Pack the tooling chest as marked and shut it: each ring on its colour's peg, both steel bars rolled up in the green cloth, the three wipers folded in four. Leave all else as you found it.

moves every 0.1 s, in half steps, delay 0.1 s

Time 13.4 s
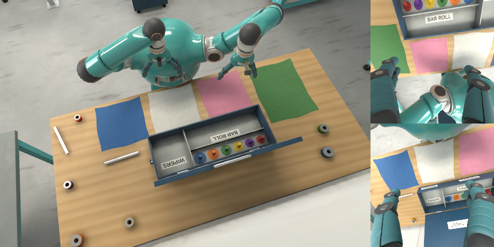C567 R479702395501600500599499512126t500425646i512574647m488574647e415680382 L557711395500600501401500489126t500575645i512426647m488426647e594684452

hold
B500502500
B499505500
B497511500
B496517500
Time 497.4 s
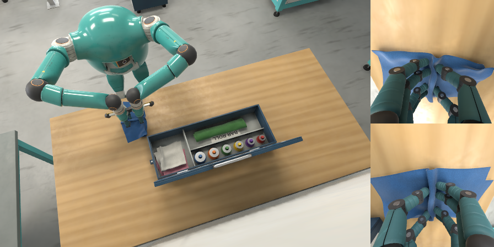C567 R425789379506600506471496596009t500486645i512514646m488512646e350709378 L441791384493600501528503404008t500514645i512487646m488492647e504714424

Rt500504500i500497500m500495500 Lt500496500i500504500m500505500
Rt500504500i500496501m500495500 Lt500495500i500504500m500506500
Rt500505500m500494500 Lt500495500i500505500m500506499
Rt500506500i500496501m500494500 Lt500495500i500505500
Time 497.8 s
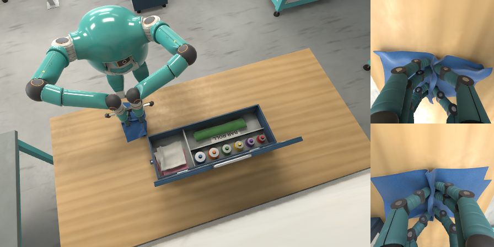C567 R425789379506600505471496596005t500488646i512512647m488510647e350709378 L441791384493600501528503404002t500511646i512489647m488495648e504713424

Rt500501499i500494500m500493499 Lt500499500i500505500
Ri500494500m500491499 Li500506500m500504499
Ri500493499 Lt500500499i500506499
Ri500493499 Li500507499
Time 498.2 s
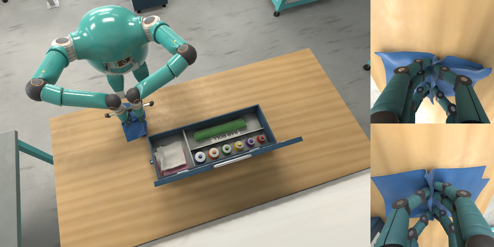C567 R425789380506600505471496596001t500488646i512508647m488505648e350709378 L441790384493600501528503404000t500511646i512493647m488495648e504713424

Ri500493499 Lt500494498i500504498m500506497
Ri500498499m500496498 Lt500489496i500506497m500509496
Rt500507498i500496498m500492497 Lt500484493i500509495m500513494
Rt500512495i500492496m500489495 Lt500484493i500510495
Rt500515493i500489495m500486493
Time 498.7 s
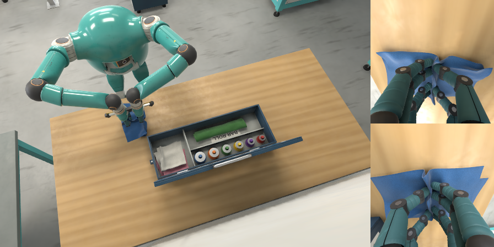C567 R425789380506600505471496596000t500487646i512505647m488503648e350709378 L441790384493600501528503404000t500511646i512495647m488496648e504713424

hold
hold
hold
R499498498 L500498500
R499488498 L500488500
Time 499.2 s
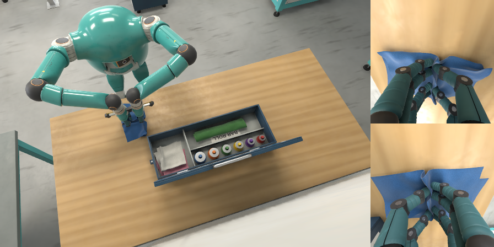C567 R425789379506600505471496596000t500488646i512505647m488503648e350709378 L441790384493600501528503404000t500510646i512495646m488496648e504713424

R500474500 L500476500
R500464500 L501466502
R498462501 L501462502e499476510
R499464503 L499462503
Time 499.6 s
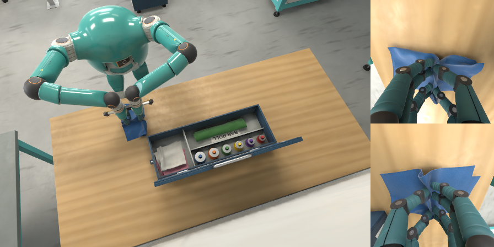C567 R425783379506600505471496596000t500488646i512505647m488503648e350707379 L441785384492600501528503404000t500509646i512496646m488496648e505711425

R498464504e495476511 L499464506
R497462507 L498464508
R497462507 L498462508
R497464507 L498464508
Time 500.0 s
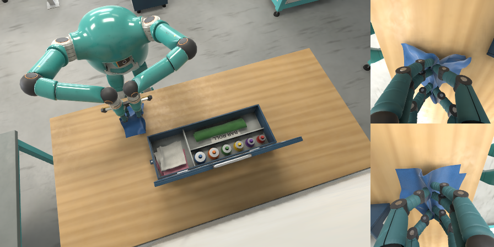C567 R425774381506600505471496596000t500488646i512505647m488503648e348702382 L440776386493600501528503404000t500509646i512496646m488496648e505706428

R497464507 L497464507
R497464509 L497464509
R497464509 L497464509
R495464511 L496466512
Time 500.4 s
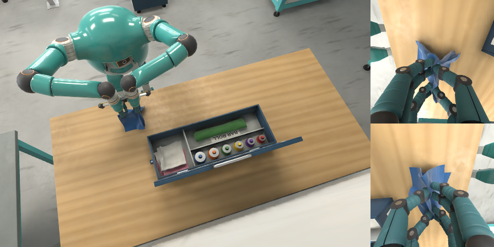C567 R424766383506600505471497596000t500488646i512505647m488503648e347698383 L440768388492600501528503404000t500509646i512496646m488496648e504703430

R494466513 L494466513
R494468516 L495468518
R494470520 L494470520
R492474524 L492474524
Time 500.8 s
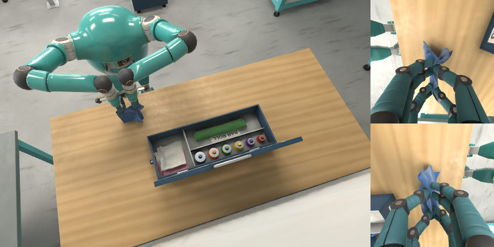C567 R423759386506600505471497596000t500488646i512505647m488503648e345695385 L438761391493600501528503404000t500509646i512496646m488496648e504699432

R489476527 L492478527
R490480528 L490478528
R492484524 L492484524
R494488516 L495490518
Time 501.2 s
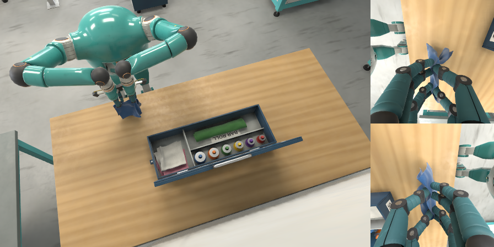C567 R421755391506600505471497596000t500488646i512505647m488503648e343693387 L436756396493600501528503404000t500509646i512496646m488496648e505697434

R497494507 L498494508e500490507
hold
R500500500
hold
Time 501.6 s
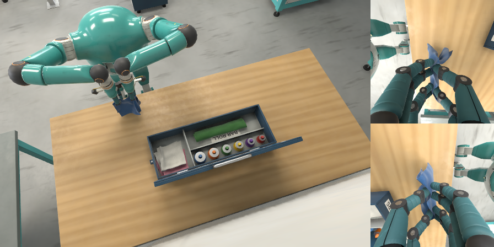C567 R420754393506600505471496596000t500488646i512505647m488503648e342692387 L436755398493600501528503404000t500509646i512496646m488496648e505695435

hold
hold
hold
hold
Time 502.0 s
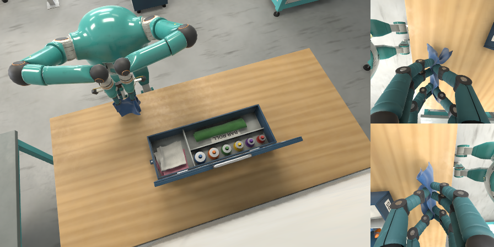C567 R420754393506600505471496596000t500488646i512505647m488503648e342692387 L436755398493600501528503404000t500509646i512496646m488496648e505695435

hold
hold
hold
hold
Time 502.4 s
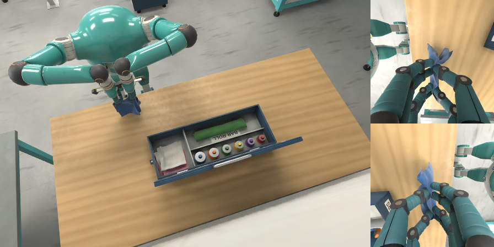C567 R420754393506600505471496596000t500488646i512505647m488503648e342692387 L436756398493600501528503404000t500509646i512496646m488496648e505695435

hold
L500500500
hold
hold
hold
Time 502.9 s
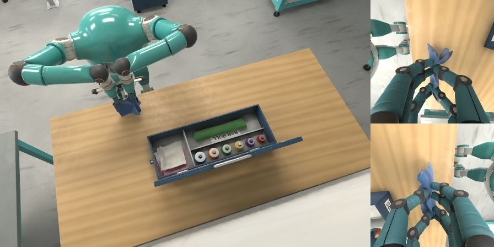C567 R420754393506600505471496596000t500488646i512505647m488503648e342692387 L436756398493600501528503404000t500509646i512496646m488496648e504695435

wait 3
B501501500
B504505500
B509511499
B515518499
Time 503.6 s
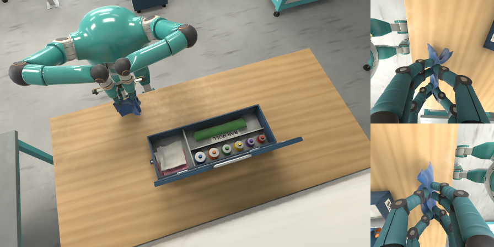C567 R421754392506600505471497596000t500488646i512505647m488503648e343692387 L437755397493600501528503404000t500509646i512496646m488496648e505695434

B520524499
B524529499
B527532499
B528534498
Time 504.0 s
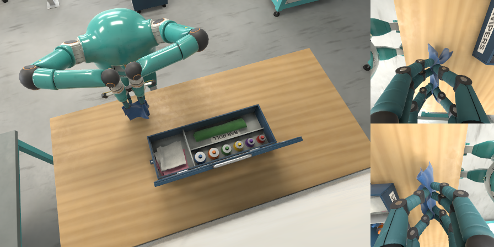C567 R437754386506600505471497596000t500488646i512505647m488503648e359692380 L452755391493600501528503404000t500509646i512496646m488496648e521695427

B528534498
B527534498
B525531499
B523527499
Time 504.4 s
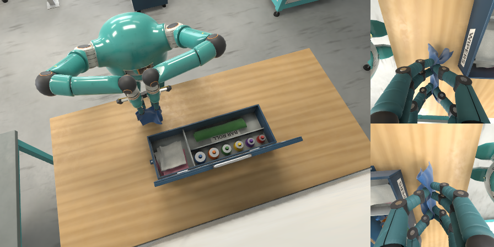C567 R454754378506600505472496596000t500488646i512505647m488503648e375692374 L469756383492600501527503404000t500509646i512496646m488496648e538695419

B519522499
B514517499
B509511500
hold
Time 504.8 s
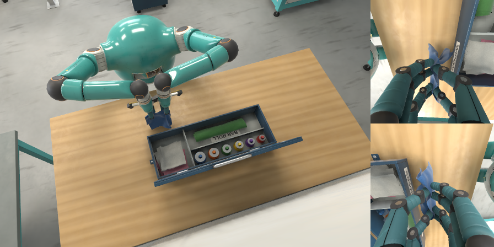C567 R463754374506600505472496596000t500488646i512505647m488503648e385692370 L479756379492600502527504404000t500509646i512496646m488496648e547695415

hold
hold
hold
hold
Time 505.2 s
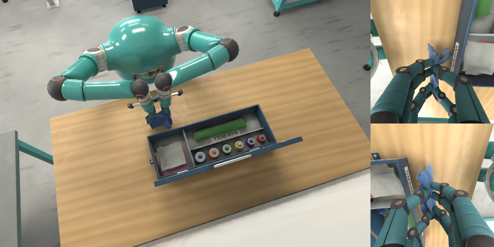C567 R462754374506600505472496596000t500488646i512505647m488503648e384692370 L478755379493600501527503404000t500509646i512496646m488496648e547695415

hold
hold
hold
hold
hold
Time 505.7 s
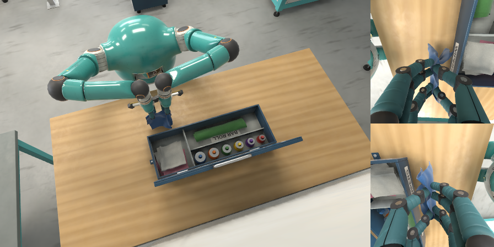C567 R463754374506600505472496596000t500488646i512505647m488503648e385692370 L478755379493600501527503404000t500509646i512496646m488496648e547695415

hold
hold
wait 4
R503502493 L504502495
R507504488 L507504488
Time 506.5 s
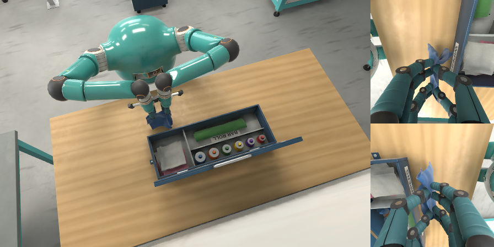C567 R463754374506600505472496596000t500488646i512505647m488503648e385692369 L479756379493600501527503404000t500509646i512496646m488496648e547695415

R511506481 L511506481
R514508474 L514506474
R515508471 L516506473500498500500
R515508471 L516508473
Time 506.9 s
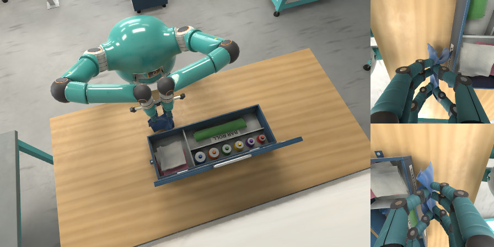C567 R466755369506600506472496596000t500488646i512505647m488503648e388694368 L481757374492600502528504404000t500509646i512496646m488496648e548697414

R513510472500498500500 L513510472
R513510472 L512510471
R510510472 L512510471
R509512470 L510512472
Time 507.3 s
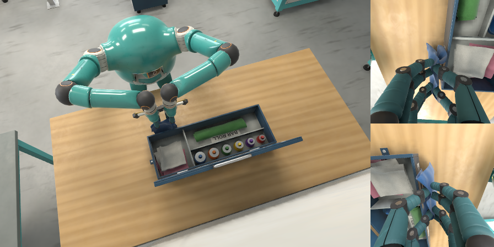C567 R469757364506600506471496596000t500488646i512505647m488503648e390696367 L484759368492600502528504404000t500509646i512496646m488496648e548699413

R509514470 L508514473
R507514471 L507514471
R507514471 L509514470
R507514471 L510514472
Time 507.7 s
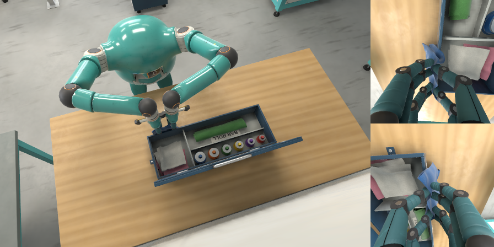C567 R470760357506600506471496596000t500488646i512505647m488503648e393699365 L486762362492600502528504404000t500509646i512496646m488496648e547702410

R507512471 L508512473
R507512471 L508512473
R507514471 L507514471
R507514471 L509514470
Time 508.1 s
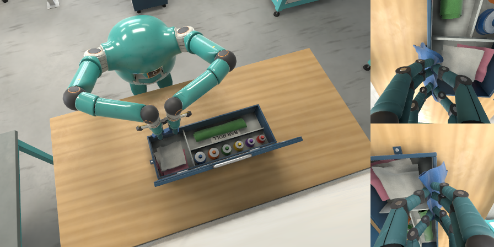C567 R473763350506600506471496596000t500488646i512505647m488503648e396702363 L488765355492600502528504404000t500509646i512496646m488496648e545705407

R507514471 L509512470
R507514471 L507512471
R507512471e516506499 L508514473
R507512471 L510514472e489506491
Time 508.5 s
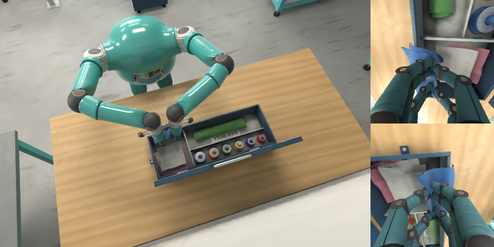C567 R474766344506600506471496596000t500488646i512505647m488503648e400705363 L490768349492600501528504404000t500509646i512496646m488496648e543708404

R507512471 L510512472
R507514471 L507512471
R507516471 L507516471
R507514471 L508516473
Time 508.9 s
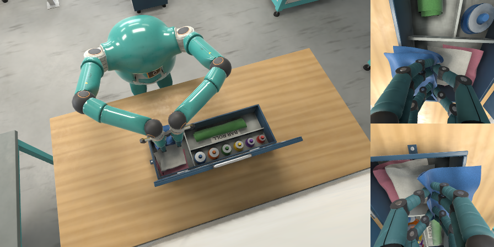C567 R476769338506600506471496596000t500488646i512505647m488503648e403708362 L492771343492600501528503404000t500509646i512496646m488496648e540710402

R508516473 L508516473
R507516471 L508514473
R507516471 L507516474
R507514471 L508516473500500500500
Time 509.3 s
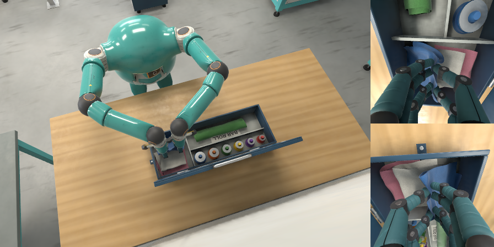C567 R478773332506600506471496596000t500488646i512505647m488503648e408711361 L493774337492600501528503404000t500509646i512496646m488496648e537713399

R508516473 L508514473
R508514473 L508514473
R507512471 L507514471
R506512472 L507514471
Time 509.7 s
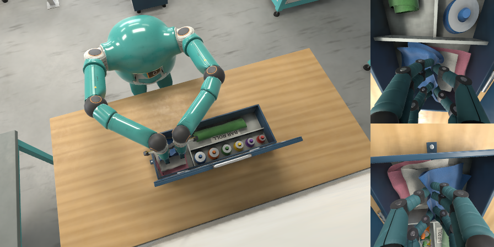C567 R480776326506600506471496596000t500488646i512505647m488503648e413715361 L495777331492600502528504404000t500509646i512496646m488496648e533717396

R505512478498500501500 L506510477
R505508482 L506506484
L503504493
hold
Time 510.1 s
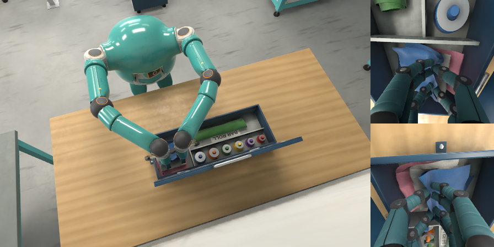C567 R481777322505600506471496596000t500488646i512505647m488503648e416718361 L496779327492600501528503404000t500509646i512496646m488496648e530719395

L500500500
hold
R499500498
R498504494 L498504494
R497508488 L497508488
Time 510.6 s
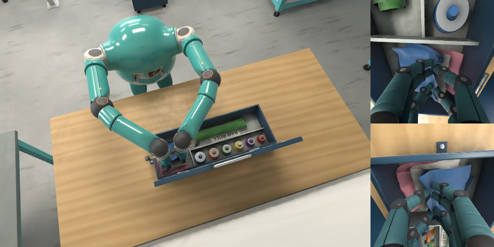C567 R481777322505600505471496596000t500488646i512505647m488503648e416718361 L496779327492600501528503404000t500509646i512496646m488496648e530719395

R495510484 L496510486
R496508486 L496508486
R497504492
L499502498
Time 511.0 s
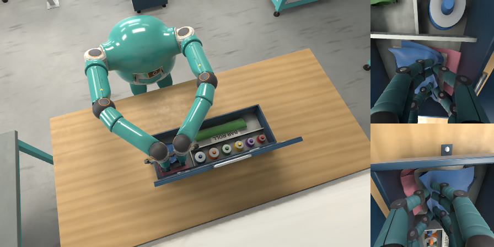C567 R480779319505600506471496596000t500488646i512505647m488503648e418720361 L495781324492600501528503404000t500509646i512496646m488496648e526721393

hold
hold
R501500497496500498500t500512494i500492496m500490494 L502500499497500499500t500489495i500507497m500510495
R501500497493500497500t500504497i500502498m500501497 L501500497494500499500t500498497i500498499m500500497
R499500498494500499500t500495500i500512500m500513499 L501500497494500499500t500508499i500488500m500488498
